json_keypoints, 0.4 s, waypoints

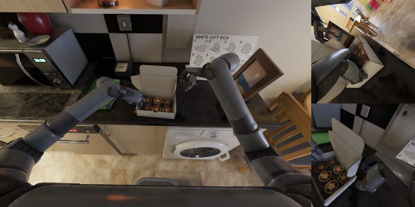R 573 -144 166, -8 29 -95, 95 32 2, 39, tips 17 19 124, 26 75 125, 6 75 125, -13 40 67. L 533 109 51, 31 -8 -95, 7 100 -6, 3, tips 15 -36 123, 24 -55 125, 6 -56 124, -14 -42 56. Base. Head 1 52. Camera 122 1 589, 61 1 -79, 1 -100 0
{"right": {"points": [583.4, -179.0, 280.6, 545.3, -153.6, 165.8, 601.4, -134.3, 166.7], "thumb": [17.0, 19.1, 123.5], "index": [26.1, 75.0, 124.5], "middle": [5.6, 74.8, 124.6], "ring": [-13.1, 40.2, 66.5]}, "left": {"points": [495.6, 117.6, 164.5, 533.6, 120.2, 50.1, 531.9, 96.8, 51.4], "thumb": [15.3, -35.9, 123.0], "index": [24.2, -55.3, 125.3], "middle": [5.6, -56.5, 123.6], "ring": [-13.5, -42.4, 56.2]}, "base": [0.0, 0.0, 0.000], "head": [0.014, 0.914]}

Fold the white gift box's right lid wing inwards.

{"right": {"points": [540.6, -169.5, 267.0, 510.8, -164.5, 148.5, 548.4, -137.6, 149.3], "thumb": [17.0, 25.1, 123.0], "index": [25.9, 70.7, 124.5], "middle": [5.6, 71.1, 124.0], "ring": [-13.1, 40.3, 66.3]}, "left": {"points": [496.8, 118.4, 163.0, 533.5, 123.8, 48.0, 531.5, 95.8, 49.5], "thumb": [15.7, -32.9, 123.2], "index": [24.3, -58.2, 125.6], "middle": [5.6, -59.2, 123.7], "ring": [-13.4, -42.4, 56.1]}}
